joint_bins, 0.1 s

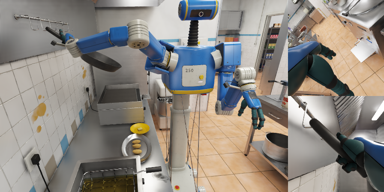R joints 111 45 108 93 -49 45 -30, 78 -798 743, -59 -71 -39, -68 17 72, 0, tips 56 102 76, 22 37 72, 6 32 62. L joints 16 -4 -8 136 -9 -115 6, 468 138 401, 0 0 -100, -100 0 0, 96, tips 15 12 123, 21 -106 124, 4 -106 125. Torso joints 847. Base. Camera 1085 -393 793, -93 6 -37, 8 100 -2

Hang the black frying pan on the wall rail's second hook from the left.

120 130 130 125 129 128 141 0 128 128 128 128 128 128 128 128 128 128 128 128 128 128 128 128 255 128 128 128 128 128 128 128 128 128 129 128 128 128
